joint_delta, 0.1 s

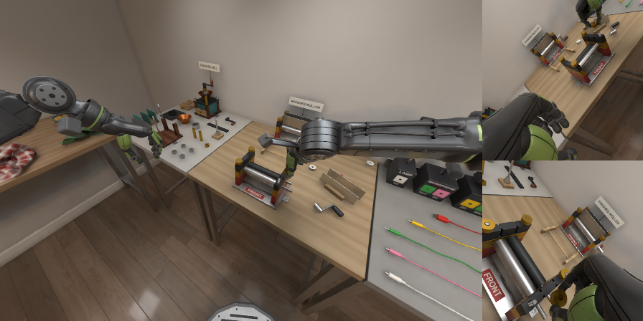R joints 111 37 -109 117 64 -75 91, 487 -116 169, 0 -1 -100, 100 -9 1, 10, tips 15 29 124, 15 64 125, 6 45 63, -10 43 56, -22 42 50. L joints 107 75 -92 104 111 -68 -21, 451 307 231, -1 0 -100, -64 77 0, 30, tips 15 -24 125, 21 -69 126, 4 -69 126, -13 -69 122, -27 -71 109. Torso joints 434. Base. Camera 106 8 549, 74 6 -67, 8 -100 0

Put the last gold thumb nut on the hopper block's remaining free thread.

R492481510510497517489490t501511497i501490497m500500500r500500500l500500500 L499500499501499502500500t500500500i500499500m500500500r500501500l500500500 T501 B500500500
